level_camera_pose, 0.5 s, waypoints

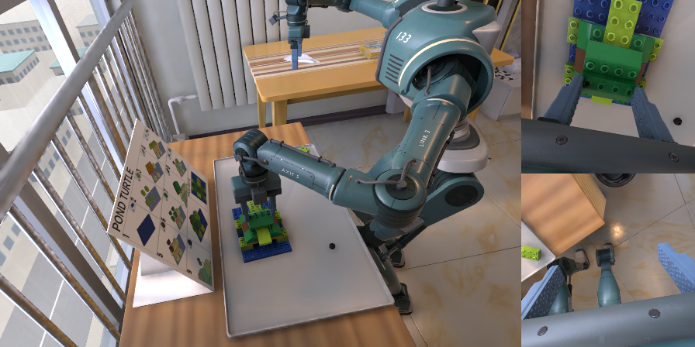R 95 445 1167, 0 100 0, 20 0 98, 110. L -53 602 563, 0 100 1, 97 0 23, 56. Base. Camera 700, -5 64 77, 100 8 0
R524611542500600500520500598110 L487651391500600501597500523056 B500500500

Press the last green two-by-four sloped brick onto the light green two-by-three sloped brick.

L487657391500600501597500523047
